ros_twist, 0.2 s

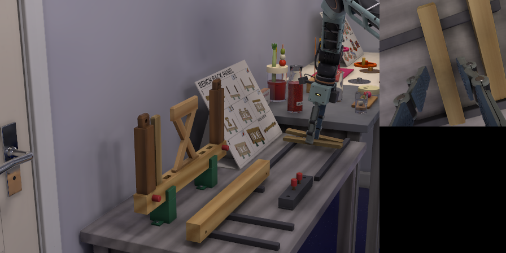R 458 -453 806, 17 0 -99, 1 -100 0, 47. Base. Camera -190 1494 1419, 48 -83 -28, -87 -50 -2

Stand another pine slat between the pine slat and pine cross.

twist: {linear: {x: 0.000, y: -0.002, z: -0.026}, angular: {x: 0.00, y: -0.02, z: 0.00}}
gripper: {position: 0.007}
cmd_vel: {linear: {x: 0.000, y: 0.000}, angular: {z: 0.00}}
